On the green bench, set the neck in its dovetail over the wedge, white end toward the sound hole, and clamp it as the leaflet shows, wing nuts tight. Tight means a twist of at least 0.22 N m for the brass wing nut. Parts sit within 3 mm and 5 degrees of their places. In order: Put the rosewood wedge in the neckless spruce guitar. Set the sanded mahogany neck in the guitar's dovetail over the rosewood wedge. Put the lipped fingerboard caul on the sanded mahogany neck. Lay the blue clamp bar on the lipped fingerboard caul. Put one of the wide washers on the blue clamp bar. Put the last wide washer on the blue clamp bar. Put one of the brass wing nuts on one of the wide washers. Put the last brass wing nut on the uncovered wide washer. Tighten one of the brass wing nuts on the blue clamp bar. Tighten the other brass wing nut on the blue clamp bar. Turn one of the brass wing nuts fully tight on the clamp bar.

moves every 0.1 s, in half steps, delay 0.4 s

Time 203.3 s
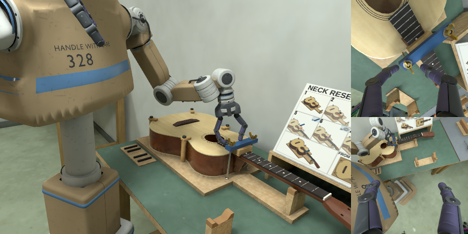C521 R464507383548583529534513407126t500426646i500574647e419472315 L559606480523597494597477501047t500532646i500469647e496570513

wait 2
L497500503502510500500t500488500i500512500
L497502503506524499500
L497502503513556495500t500488500i500512500
L499500502521588493500t500496499i500506498
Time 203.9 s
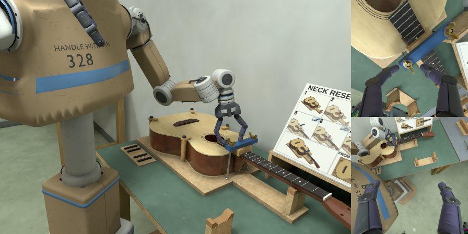C521 R464507383548583529534513407126t500426646i500574647e419472315 L559606479523597494597477500047t500532646i500469647e496570513

L499498502525604492500t500488496i500518494
L498496500525606492500t500496499i500506498
L498498500525606492500t500489497i500515495
L498498500525606492500t500486494i500520491
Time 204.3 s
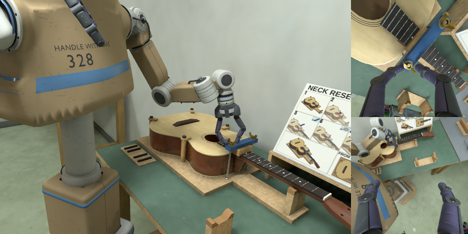C521 R464507383548583529534513407126t500426646i500574647e419472315 L559607480523597494590476462022t500519646i500481647e494572511

L497498503527606492500t500489496i500516493
L496498501527608492500t500494498i500511496
L496498499525606494500t500501501i500505499
L496500499525606494500t500503502i500501500
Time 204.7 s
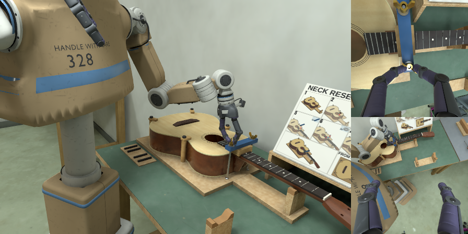C521 R464507383548583529534513407126t500426646i500574647e419472315 L559607480523597494536486408006t500512644i500489644e490573509

L496500501525606494500t500504502i500500501
L496500501525610492500t500505502i500498500
L497500503525606492500t500506502i500497501
L497502503525606492500i500496501
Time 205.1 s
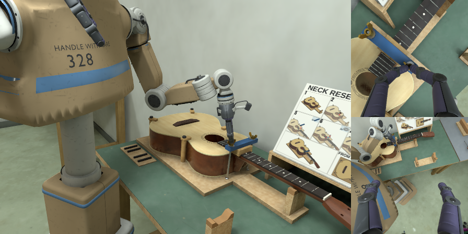C521 R464507383548583529534513407126t500426646i500574647e419472315 L559606480523597494462504408001t500509643i500491644e488575506

L495502503527608494500t500506502
L495502503527608494500i500497501
L499502504525606494500t500502502i500500501
L500500502525608494500
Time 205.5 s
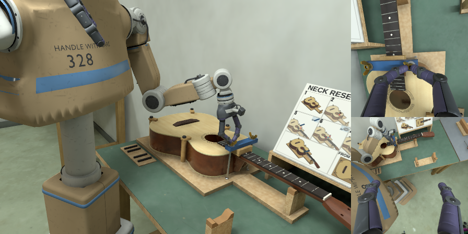C521 R464507382548583529534513407126t500426646i500574647e419472315 L559606479524597494409520463005t500510643i500489645e485575502

L498500500525606492500
L498498500525606492500i500501500
L498498500527608492500
L498498500527606494500
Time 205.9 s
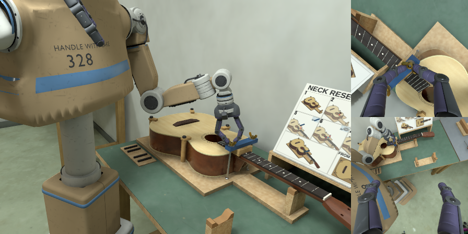C521 R464507383548583529534513407126t500426646i500574647e419472315 L559607480523597493412524541012t500515646i500486646e484575498

L499498502527608494500t500499500
L499498502525606494500
L498498500525606492500
L497498503527610492500e511490475
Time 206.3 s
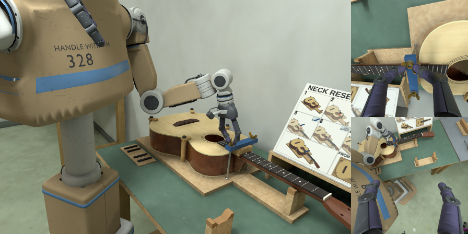C521 R464507383548583529534513407126t500426646i500574647e419472315 L559607480524597494468514594013t500515646i500486647e484575494

L497498503527608494500
L499498502527608494500
L499498502525608494500
L499498502525606492500
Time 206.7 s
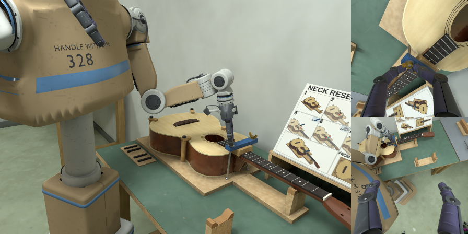C521 R464507383548583529534513407126t500426646i500574647e419472315 L559607480523597493542496591013t500515646i500486647e485574489

L499498502525606492500
L499498502527608492500
L499498502527608494500
L499498502521592495500
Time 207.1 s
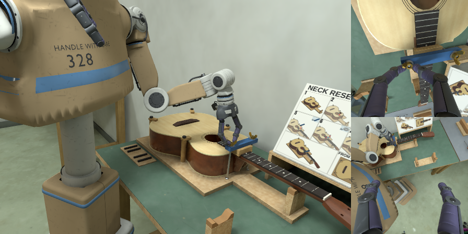C521 R464507382548583529534513407126t500426646i500574647e419472315 L559607480523597494592481533013t500515646i500486647e487571485

L499498502504520499500
L498498500486446503500
L499498502486442503500
L499496502494474501500
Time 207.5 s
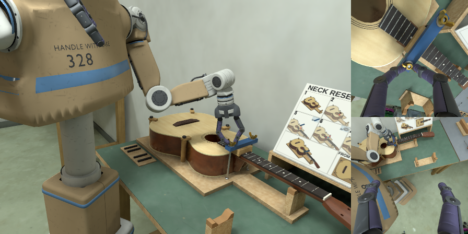C521 R464507382548583529534513407126t500426646i500574647e419472315 L559607480523597494588477459013t500515646i500486647e489569481

L499496502498494500500t500503500i500498500
Li500497500
L499498502498492500500t500506500i500494500
L499496502490458502500t500516500i500484500
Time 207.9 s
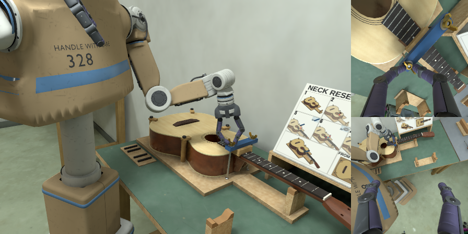C521 R464507383548583529534513407126t500426646i500574647e419472315 L559607480523597494596477486012t500514646i500485647e488570483

L497494503481418504500
L497494503475396506500i500489500
L499494502475392506500
L499494502473392506500
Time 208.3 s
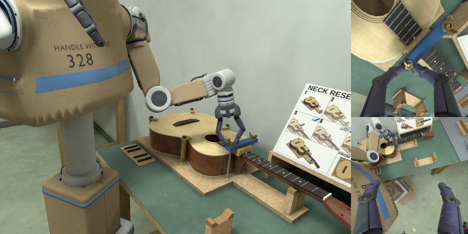C521 R464508382548583529534513407126t500426646i500574647e419472315 L559607480523597494597477499025t500521646i500479647e488571483

L499494502473394506500
L499496502473392508500
L499498502473390508500
L499498502473390506500
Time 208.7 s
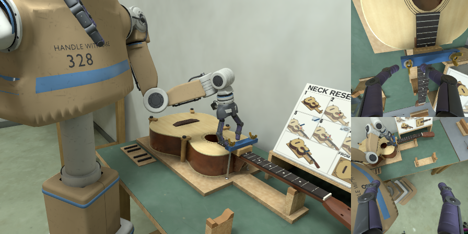C521 R464507383548583529534513407126t500426646i500574647e419472315 L559606480523597494571488570047t500532646i500469647e486573487

L499498502475392506500
L499498502475394506500
L499498502473392506500
L498496500473392506500
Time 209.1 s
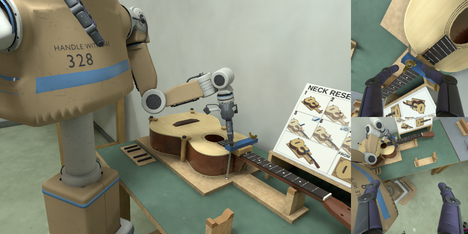C521 R464507382548583529534513407126t500426646i500574647e419472315 L559606480523597493500507600047t500532646i500469647e484574491

L498498500473392508500
L498498500473392508500
L499498502475392506500
L499498502473390506500
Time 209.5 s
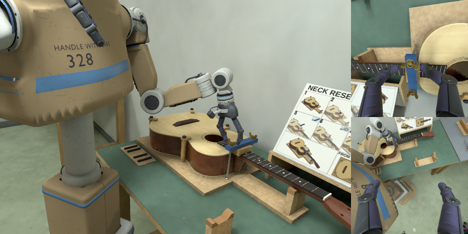C521 R464507383548583529534513407126t500426646i500574647e419472315 L559606480524597494431521569047t500532646i500469647e484575496

L499498502473390506500
L499498502473392506500
L497498503475392506500
L499498502475394508500
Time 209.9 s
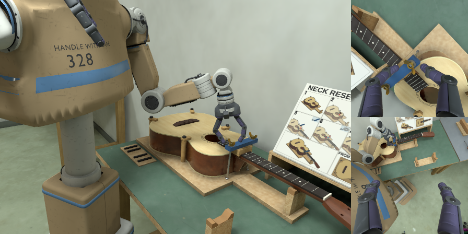C521 R464507383548583529534513407126t500426646i500574647e419472315 L559606480524597494403523496047t500532646i500469647e485575500

L498496500473392508500e510496508
L498496500473392506500
L498496500475392506500
L499498502475392506500
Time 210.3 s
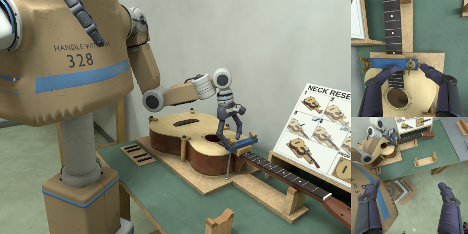C521 R464507383548583529534513407126t500426646i500574647e419472315 L559606480523597494434512425047t500532646i500469647e487575504

L499498502475394506500
L499498502473392506500
L498498500473392508500
L498498500473392508500
